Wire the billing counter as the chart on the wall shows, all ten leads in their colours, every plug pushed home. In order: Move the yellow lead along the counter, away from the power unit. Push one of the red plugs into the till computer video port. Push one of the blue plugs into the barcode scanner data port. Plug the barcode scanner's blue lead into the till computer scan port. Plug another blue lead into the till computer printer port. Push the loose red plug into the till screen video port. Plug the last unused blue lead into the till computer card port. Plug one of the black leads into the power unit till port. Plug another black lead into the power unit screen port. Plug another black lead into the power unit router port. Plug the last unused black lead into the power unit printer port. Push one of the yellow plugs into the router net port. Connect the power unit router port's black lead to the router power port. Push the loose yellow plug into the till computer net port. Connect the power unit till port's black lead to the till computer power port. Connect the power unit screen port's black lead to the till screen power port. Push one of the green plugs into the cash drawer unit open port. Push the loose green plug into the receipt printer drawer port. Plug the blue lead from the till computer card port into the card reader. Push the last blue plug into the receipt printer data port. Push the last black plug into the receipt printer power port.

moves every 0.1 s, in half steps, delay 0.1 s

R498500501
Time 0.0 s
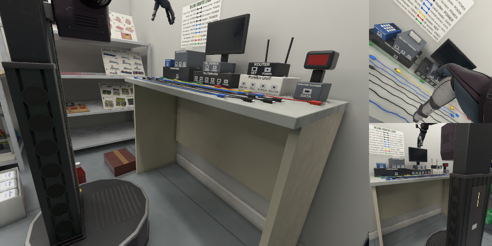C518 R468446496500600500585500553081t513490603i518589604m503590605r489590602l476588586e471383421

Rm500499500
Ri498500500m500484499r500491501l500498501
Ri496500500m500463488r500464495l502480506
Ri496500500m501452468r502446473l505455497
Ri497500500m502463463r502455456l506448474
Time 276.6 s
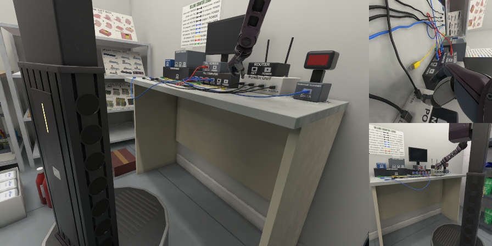C518 R561507452554577535444501583013t513521604i513557605m505537562r491533556l482533550e540428370

R421486491500532500500
R421486491502532499500
R436488495502526499500
R457490498500518500500
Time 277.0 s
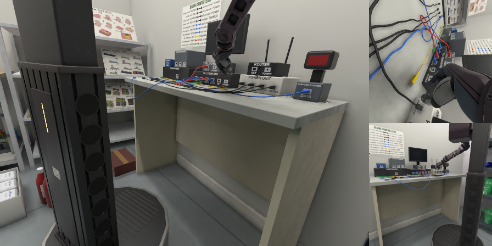C518 R545504449560577523464500593013t513521604i513557605m505537562r491533556l482533550e535433363

R479494499500510500500
R491498500
hold
hold
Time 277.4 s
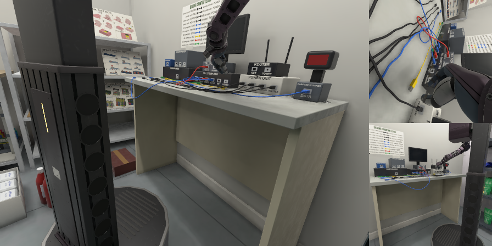C518 R543503448561577520468500595013t513521604i513557605m505537562r491533556l482533550e535434362

hold
B499500500
B491500500
R498500501 B476500500
B462501500
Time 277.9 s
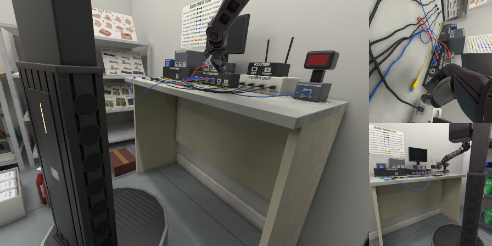C518 R542504447561577520468501595013t513521604i513557605m505537562r491533556l482533550e534434361

B453501500
B451501500
B458500500
B471500500
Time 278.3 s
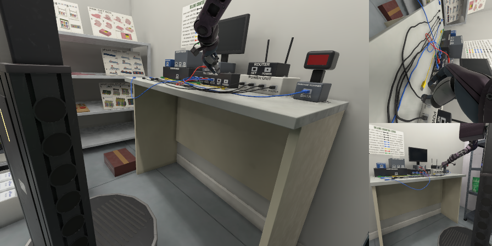C518 R530503429561576521468500595013t513521604i513557605m505537562r491533556l482533550e524433346

B487500500
hold
hold
hold
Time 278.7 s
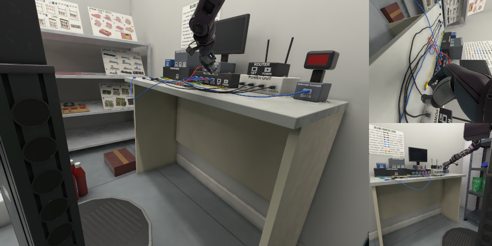C518 R527504426561577520468500595013t513521604i513557605m505537562r491533556l482533550e520434340

hold
hold
hold
hold
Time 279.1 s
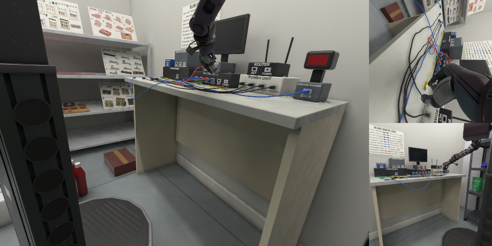C518 R527503426561577520468500595013t513521604i513557605m505537562r491533556l482533550e520434340

hold
hold
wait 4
R504500509500508500500
R510500517500516500500
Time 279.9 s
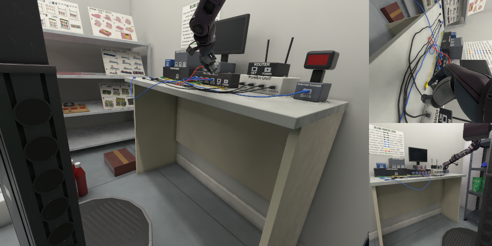C518 R527503426561577520468500595013t513521604i513557605m505537562r491533556l482533550e520434340

R521502530500526500500
R529502539500534500500
R533502546500540500500
R533502546499542498500
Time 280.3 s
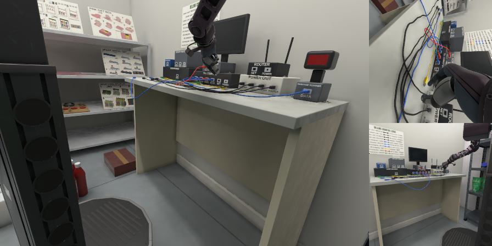C518 R532504431563577509487500599013t513521604i513557605m505537562r491533556l482533550e519442347

R533502546499544498500
R533502546499544498500
R533502546500542500500
R535502546500542500500
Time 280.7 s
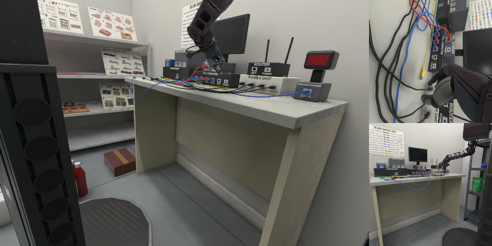C518 R538505439564577492512500599013t513521604i513557605m505537562r491533556l482533550e516450356

R535502546500542500500
R535502546501542497500
R531504547501542497500
R526506545499542498500
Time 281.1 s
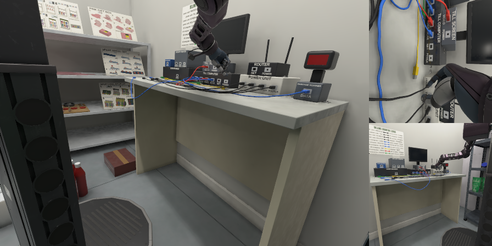C518 R545505447559577474540500592013t513521604i513557605m505537562r491533556l482533550e512457371

R514514544499542498500
R500524542500542500500
R489530543502542499500
R486530542501540497500
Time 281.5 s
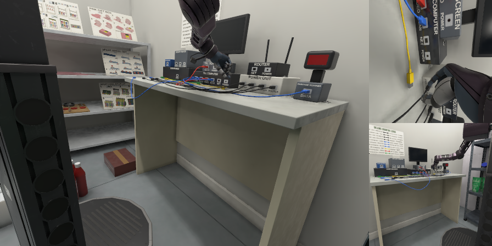C518 R548508455549577458564501577013t513521604i513557605m505537562r491533556l482533550e506460389

R487524533499530498500
R490516522499520498500
R493508510502512499500
R497502504
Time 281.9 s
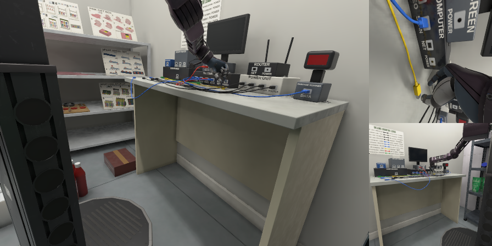C518 R546514462539576448579501561013t513521604i513557605m505537562r491533556l482533550e497459406

hold
hold
hold
hold
hold
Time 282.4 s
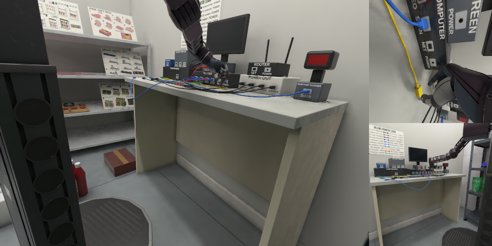C518 R546514462538577448581500559013t513521604i513557605m505537562r491533556l482533550e496459407

hold
hold
R496498497
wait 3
R500502500499504498500
R500506500499510498500
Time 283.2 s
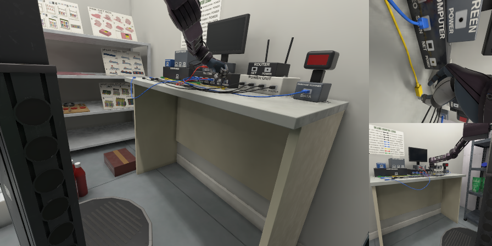C518 R546514462538577448581500559013t513521604i513557605m505537562r491533556l482533550e496459408

R502512499500520500500
R503518501500526500500
R504522500500524500500
R501520497500518500500
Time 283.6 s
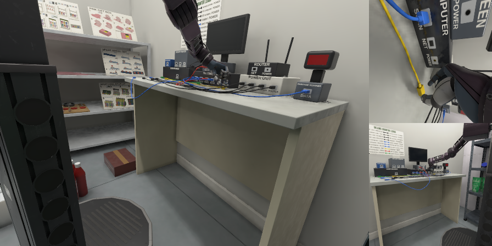C518 R546517461532577444587500549013t513521604i513557605m505537562r491533556l482533550e493456414

R497514495
R497508493
R497504495
hold
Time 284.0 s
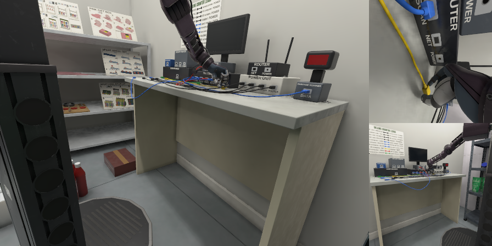C518 R547520461527576442591500542013t513521604i513557605m505537562r491533556l482533550e488451423

R497500499
hold
hold
hold
Rt500504500i500496500
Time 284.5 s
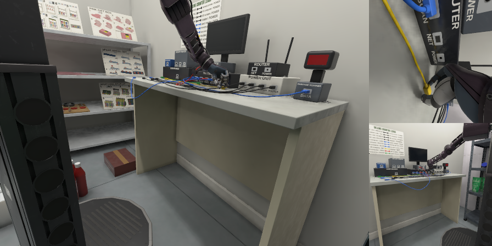C518 R547520460527577442591500542013t513521604i513557605m505537562r491533556l482533550e488451423

hold
R498498501t500504500i500496500
Rt500503500i500496500
Rt499503500i500496500
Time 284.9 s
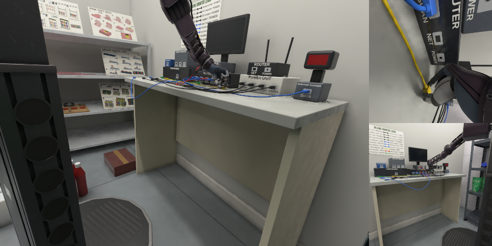C518 R547520461527577442591500542007t513525604i513553605m505537562r491533556l482533550e488450424

Rt499503500i500495500
Rt500501500i500499500
Rt501504499i501495498l500500499
Rt502510497i502490496m500500497r500500498l500500498
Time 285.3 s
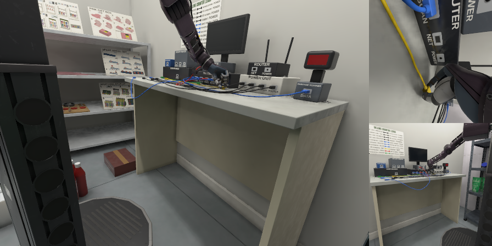C518 R547520461527577442591500542006t512526604i513552606m505537562r491533556l482533550e488450424

Rt502514495i503485494
Rt501514495i502487495r500500497l501500498
R498492501i502487495m500500497l501500498
R498484501499498498500r500500498
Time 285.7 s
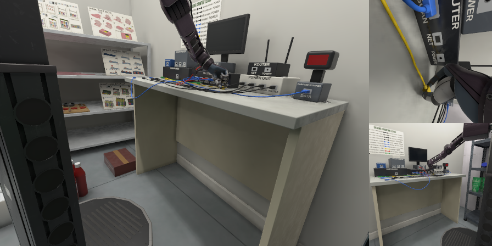C518 R547520461527577442591500542003t513528604i514550605m505537559r492533553l482533548e488451423

R503474496499492498500m500500497r500500498l500500498
R506466489499484498500m500500497r500500498l500500498
R509466481500474500500
R510470475499464498500m500500498r500500498l500501498
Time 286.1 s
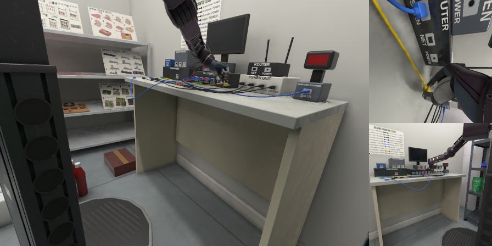C518 R548515459533576444586500551003t513528604i514550605m505537555r492533551l482533545e496458410

R513474472499460498500m500500498r500501498e550516404
R513476472499458498500
R514474474499458498500
R514474474499460498500
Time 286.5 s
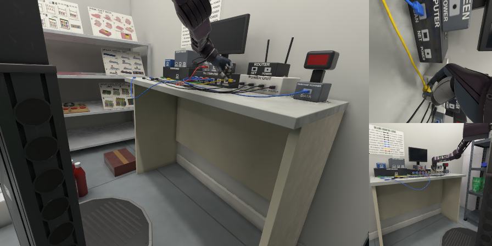C518 R552510455548575456569499573003t513528604i514550605m505537554r492534549l482534544e505460392

R513474472499460498500t502513496m500501499r500501499l500501499
R515476471499460498500
R516476473499458498500
R516476473499458498500
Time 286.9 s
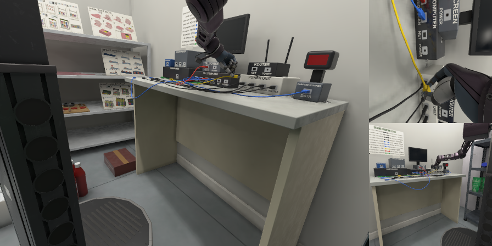C518 R555506450558575468549499587004t513528604i514550605m505538553r492535548l482535543e511458380

R516474473499458498500r500501499
R516474473500460500500
R516474473502460499500
R516474473502460499500
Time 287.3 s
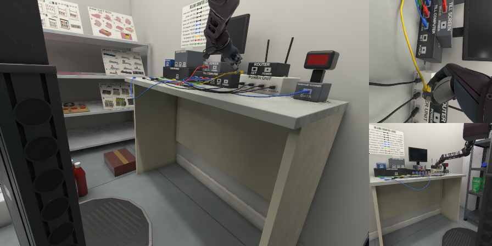C518 R559501446566574485523499597004t514528604i514550605m505538553r492536547l482535543e517451367

R516476473499460498500
R516474473499458498500
R518474472499458498500
R519474474500458500500
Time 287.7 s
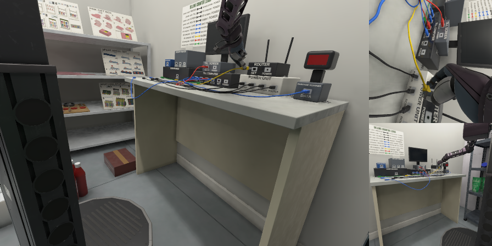C518 R562496441568573504495499600004t514528604i514550605m505538553r492536547l482535543e522441356

R519476474500460500500
R515476475500460500500
R508484483500466500500
R503492492498474501500
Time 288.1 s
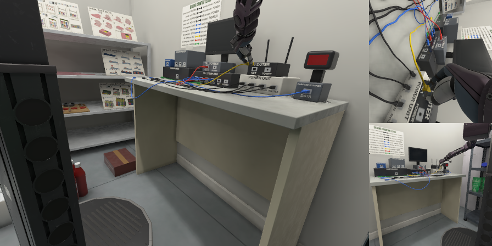C518 R566491436564573524466499594004t514528604i514550605m505538553r492536547l482535543e527426350

R496500500499478503500
R494502501497480504500
R490508502495476504500e518444549
R487512506494472505500e515458555
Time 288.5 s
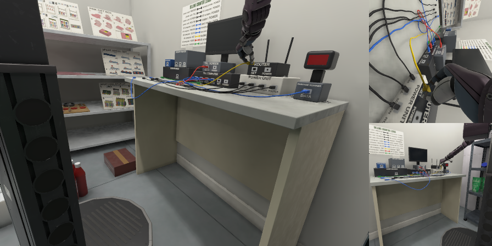C518 R565492437559574533452499588004t514528604i514550605m505538553r492536547l482535543e530415357

R493520512494476505500e510478559
R506520517495484504500e507498558
R513518518496492502500e503512545
R513514514
